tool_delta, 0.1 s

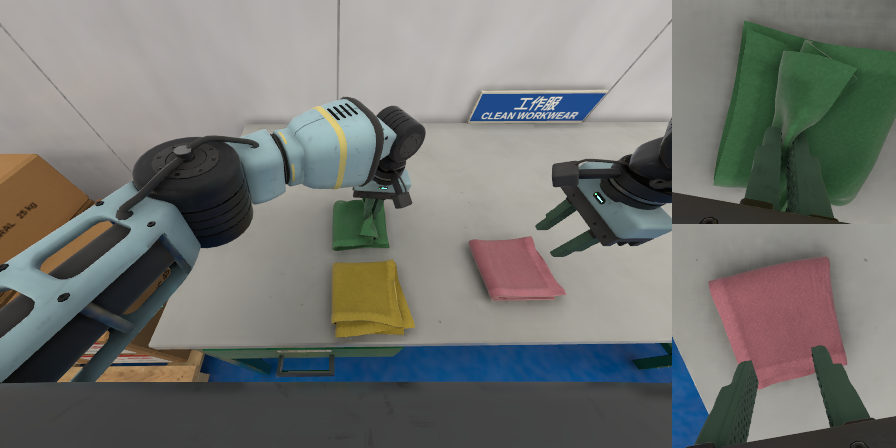R 376 325 224, 0 100 8, 0 -8 100, 42. L 83 420 361, -10 100 0, -100 -10 -2, 7. Base. Head 0 52. Camera 1264, 0 79 62, 100 0 0

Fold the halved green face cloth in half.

L500499501500500500497
